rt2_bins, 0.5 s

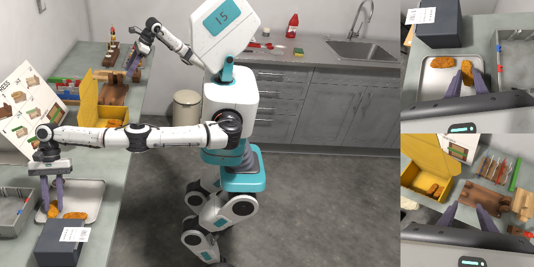R 518 -301 1050, 47 16 -87, 32 -95 0, 57. L 629 425 870, -9 47 -88, 98 20 0, 31. Base. Camera 171 1138 1750, -2 -81 -59, -100 -3 8

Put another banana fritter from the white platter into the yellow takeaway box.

0 128 128 128 128 128 128 141 127 125 166 128 128 128 195 128 128 128
